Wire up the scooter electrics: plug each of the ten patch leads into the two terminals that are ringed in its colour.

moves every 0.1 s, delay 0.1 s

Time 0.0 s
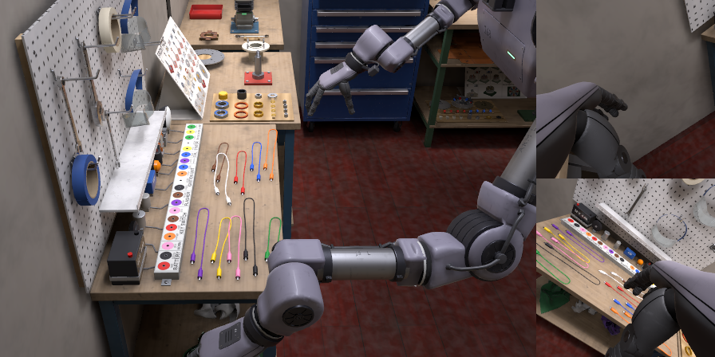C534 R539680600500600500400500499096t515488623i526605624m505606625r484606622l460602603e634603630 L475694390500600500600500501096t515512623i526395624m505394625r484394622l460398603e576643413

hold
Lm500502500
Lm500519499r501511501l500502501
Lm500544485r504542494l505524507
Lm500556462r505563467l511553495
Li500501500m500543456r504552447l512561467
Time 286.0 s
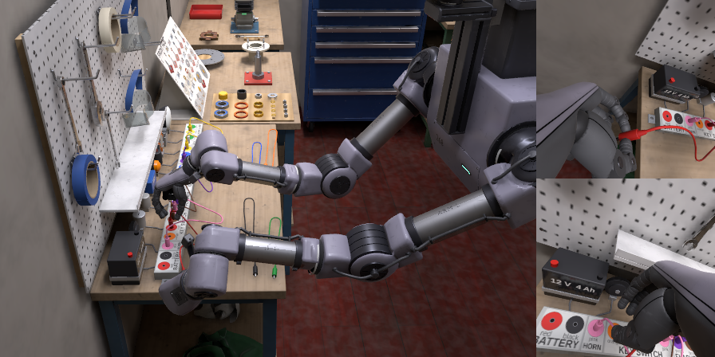C534 R431720531494598480403499525023t515528624i522566625m505566625r489540566l473538559e535695538 L447720472514556581584449520001t515466608i522445609m505455563r488457555l472460551e542682452

R509485456483474502500
R509486457484475502500
R509487457483475502500
R509488456483474502500
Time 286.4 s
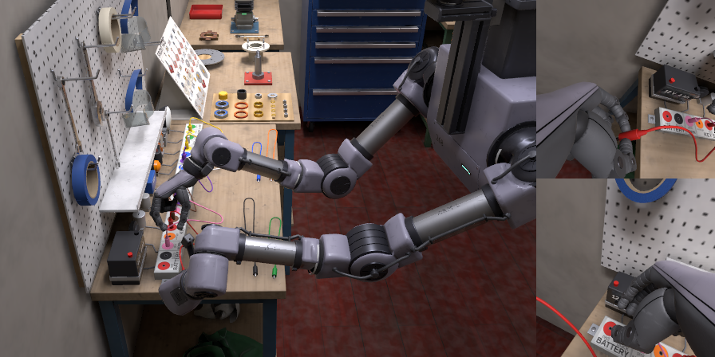C534 R435714511502591458401498489023t515528624i522566625m505566625r489540566l473538559e535696539 L447720472514556581584449520001t515466608i522445609m505455563r488457555l472460551e542682452

R508489457483475502500
R507489456483475502500
R507490457484476501500
R506491462486478501500
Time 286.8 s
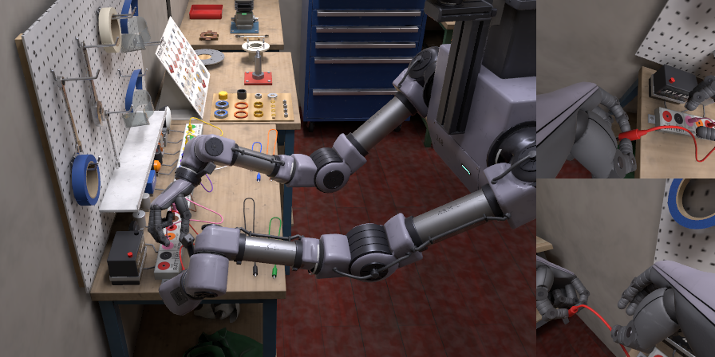C534 R439709492518579442411488456023t515528624i522566625m505566625r489540566l473538559e531692540 L447721472514556581584449520001t515466608i522445609m505455563r488457555l472460551e542682452

R505494472489484501500
R503496482492490501500
R502499491496495500500
hold
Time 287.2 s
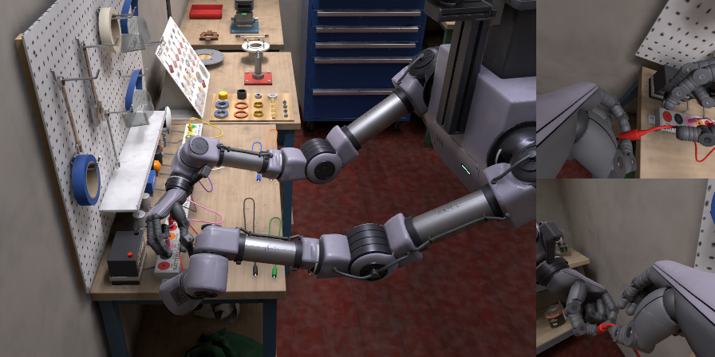C534 R441706482529571436422479441023t515528624i522566625m505566625r489540566l473538559e525684539 L447721472514556581584449520001t515466608i522445609m505455563r488457555l472460551e542682452

hold
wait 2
Lt502494498
R499500501
hold
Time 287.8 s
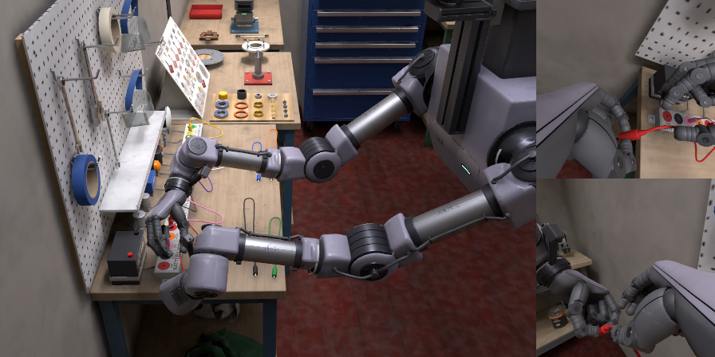C534 R441706481530571436423479440023t515528624i522566625m505566625r489540566l473538559e524683539 L447720472514556581584449520001t515466608i522445609m505455563r488457555l472460551e542682452

hold
hold
R506506495499502502500
R511511490498504505500
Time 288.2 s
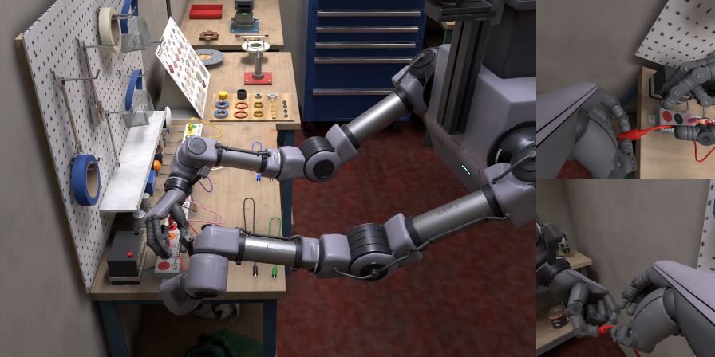C534 R441706481530571436423479440023t515528624i522566625m505566625r489540566l473538559e524683539 L447720472514556581584449520001t515466608i522445609m505455563r488457555l472460551e542682452

R515515487498505505500
R512514488498504504500
R507513489
R504511491t500501500i500499500m500498500
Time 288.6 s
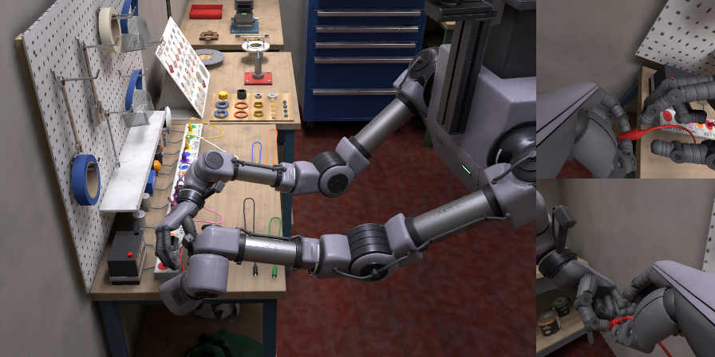C534 R446711476521571433421473446023t515528624i522566625m505566625r489540566l473538559e533692536 L448721472514556581584449520001t515466608i522445609m505455563r488457555l472460551e542682452

R503509493t500504500i500496500m500495500
R502506495m500495500
R501503497t500504500i500496500m500494500
R500501499t500504500i500496500m500494500
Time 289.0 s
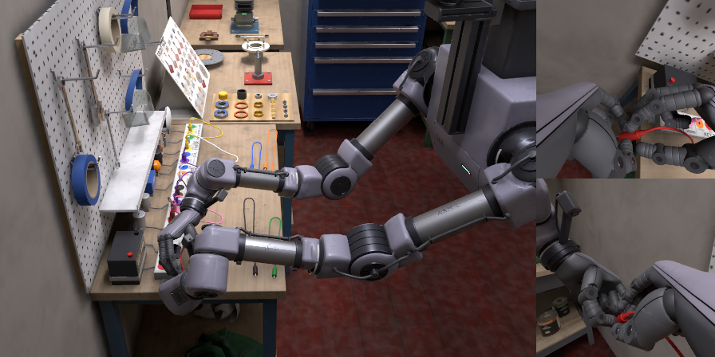C534 R447715474521571433421472446015t515531624i522562625m505561625r489540566l473538559e534693534 L448721472514556581584449520001t515466608i522445609m505455563r488457555l472460551e542682452

Rt500504500i500496500m500495500
Rt500504500i500496500m500494499
Rt500504500i500496500m500493499
Rt500499500i500496500m500498499
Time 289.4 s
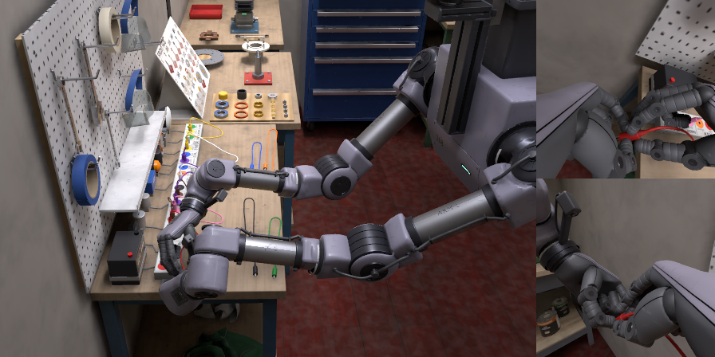C534 R447715474521571433421472446007t515535624i521558625m505557626r489540566l473538559e534693534 L448721472514556581584449520001t515466608i522445609m505455563r488457555l472460551e542683452

Ri500495500
Ri500495500m500500499
Rt501509498i500497499m500495498l500500499
Rt501517495i500494497m500491497r500500497l500500497 L500500500t502495499i500505497
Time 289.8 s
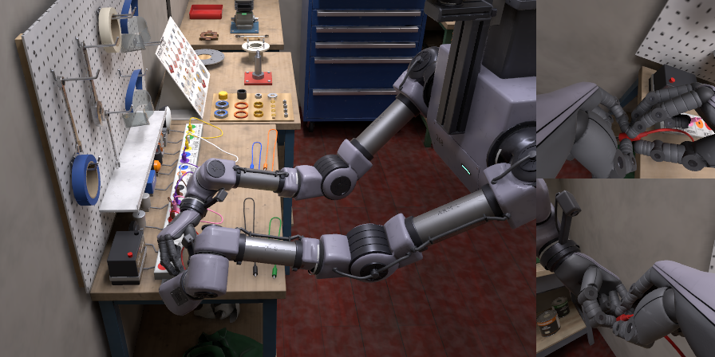C534 R447715474521571433421472446007t515533625i521554626m505556625r489540566l473538559e534693534 L448721472514556581584449520001t515466608i522445609m505455563r488457555l472460551e542683452

Rt502522492i499492495m500488495 Lt501498500i500502499
Rt502518494i499493497m500490496r500500497 L500501499t500501500i500499500
Rt501514495i500495498m500492496r500500497l500500498
Rl500500498 L500501498t500501499i500499500
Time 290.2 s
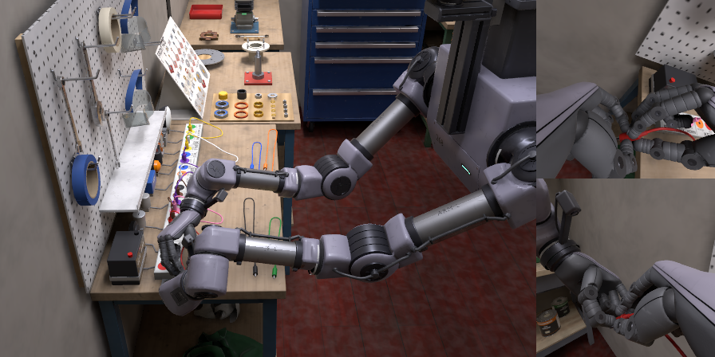C534 R447715474521571433421472446003t515537624i521554625m505555626r489540563l473538557e534693534 L447721471514556581584449520002t515467609i522444609m505455563r488457555l472460551e542683452

Rr500500497l500500498 L500500493i500499500
Rr500500497l500500498 L500499487t500503500i500497500
L500497482t500506500i501493500m500501503r500501503l500501502
R498499501501501500500r500501497l500501498 L500496481t500504500m500501507r500503506l501502505
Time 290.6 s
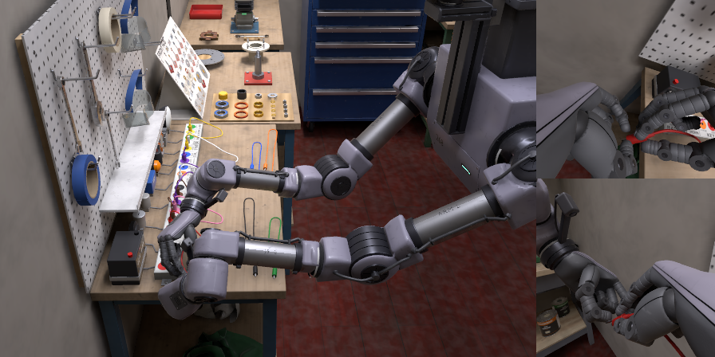C534 R447715474521571433421472446003t515537624i521555625m505556626r489540559l473538554e534693534 L447721468514556581584449520005t515469608i522442609m505455563r488457555l472460551e542682450

R491498505505504497500 L500496484t500501500m500501509r500502507l501502507
R482496509510508494500 L500498488i500498500r500502506
R474495514515512491500t501515495i499494498m500491496r500501499l500501498 Lm500500505r500500505l500500504
R470496518518516489500 L499500498
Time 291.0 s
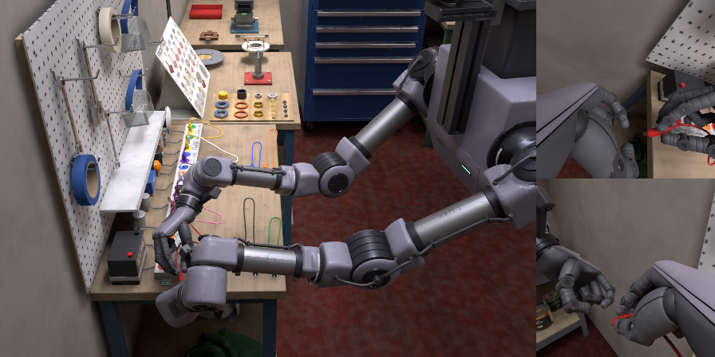C534 R442714477521576438415482450003t515537624i521555625m505556626r488541557l473539552e532690533 L447719462514556581584449520010t515471608i522436609m505457572r489460563l473462558e542682446

R472497521519518490500t502517494i499493497m500490495r500501499 L500500500r500500502
R475498524520519491500t502519493i499492497m500489495
R479500525520521493500t502520492i499491496l500501500
R482502526520522495500
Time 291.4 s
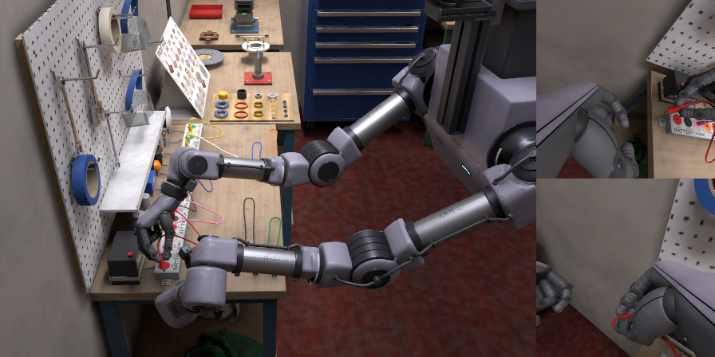C534 R431713486519587454404506471003t515537624i521555625m505556626r488542556l472540551e525680529 L447719462514556581584449520010t515471609i522436609m505457574r489460566l473462559e542681446

R487504527520522498500m500488494
R492505527520522500500
R498507525519522503500
R502509524519522505500
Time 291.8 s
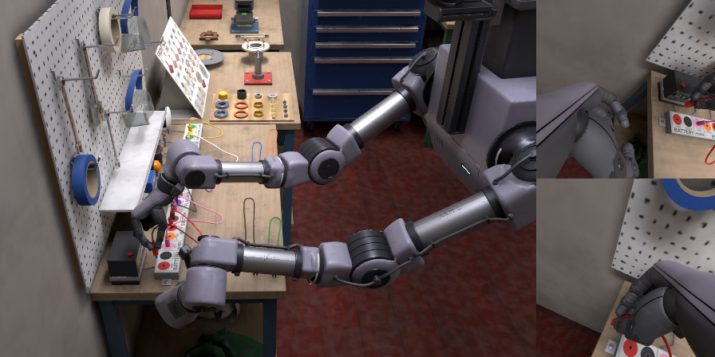C534 R426715498510596475401512505002t516538624i521553624m505556626r488543556l472541551e524675525 L447719462514556581584449520010t515471609i522436609m505457574r489460566l473462559e542681446

R506512520517520506500
R507515517515517507500
R507519511510512506500
R505524508507508505500
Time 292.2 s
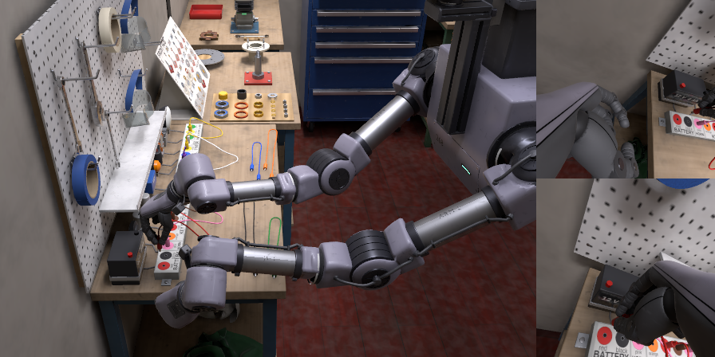C534 R427720507498600495405499532002t516538624i521554624m505556626r488543556l472541551e530680521 L447719462514556581584449520010t515471609i522436609m505457574r489460566l473462559e542681446

R502525504t500516494i500494498m500489494
R500524501t500513496i500496499m500490496
R499518500
R499512500m500490495
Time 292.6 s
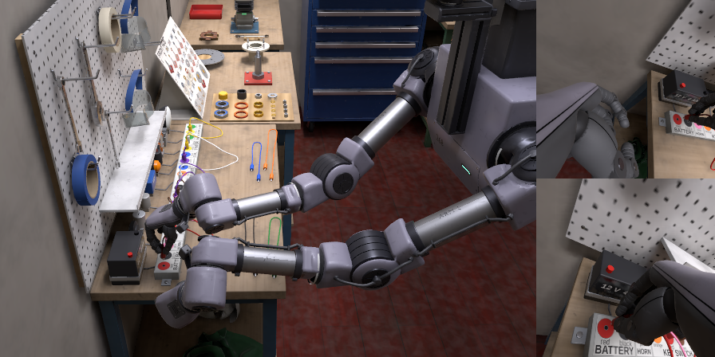C534 R428730508494600500407495537002t516538624i521554625m505556626r488543556l472541551e532684521 L447719462514556581584449520010t515471609i522436609m505457574r489460566l473462559e542681446

R499506500
hold
hold
hold
R500501499503500499500t500516494i500494498m500489495
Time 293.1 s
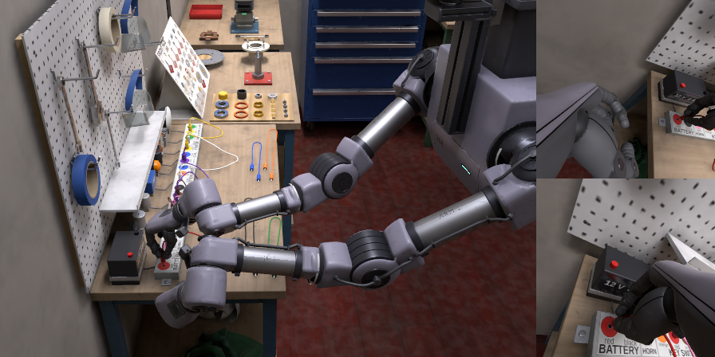C534 R427732508494600500407495537002t516538624i521554625m505556626r488543556l472541551e532683521 L447719462514556581584449520010t515471609i522436609m505457574r489460566l473462559e542681446

R500502498505500498500t501523490i499490496m500485492
R499502497506500498500t502524490
R499503497506500498500t502525489i499490495m500484491
R500505498504500498500
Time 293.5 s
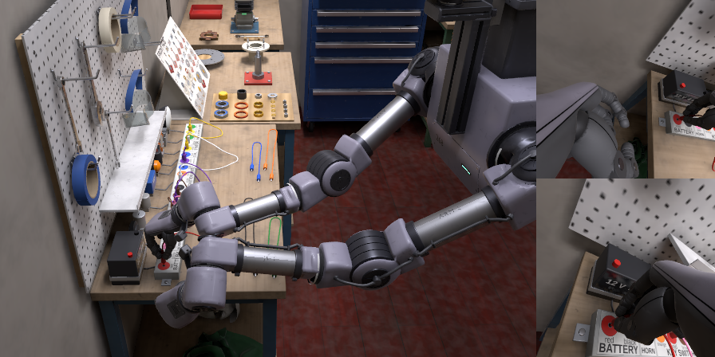C534 R427733508497600505407495536001t516538624i521553625m505556626r488543556l472541551e530680520 L447719462514556581584449520010t515471609i522436609m505457574r489460566l473462559e542681446

R501508499502500499500
R502510500
R504511500t502526488i499489496m500483491
R506513500t502529486i499488495m500481489
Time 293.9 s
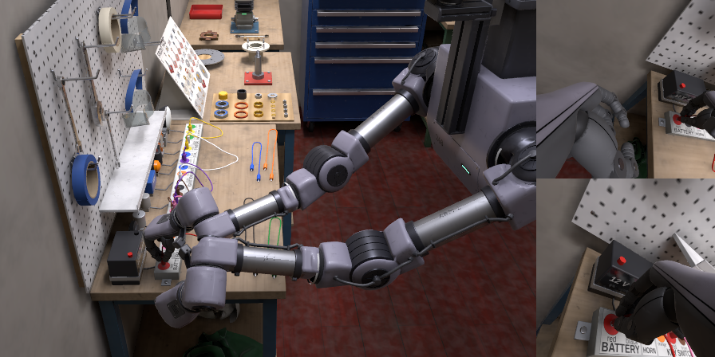C534 R427735508498600509407494536001t516539624i521553624m505556626r488543556l472541551e528677520 L447719462514556581584449520010t515471609i522436609m505457574r489460566l473462559e542681446

R507515500t503532484i499486494m500479488
R508518501t503533483i499485494
R508517501i499485493m500478487
R509517501t504533483i499484493m500479489
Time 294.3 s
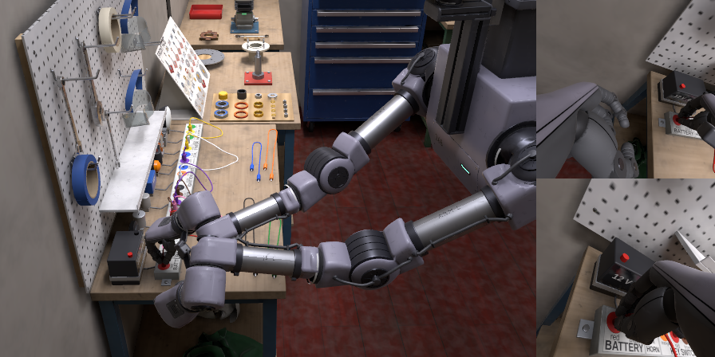C534 R427737508496600509407493536000t516539624i521553624m505556626r488543556l472541551e529679520 L447719462514556581584449520010t515471609i522436609m505457574r489460566l473462559e542681446

hold
hold
R507512501 L503502494495503502500
R505508501t504532483m500479489 L503504488490506505500
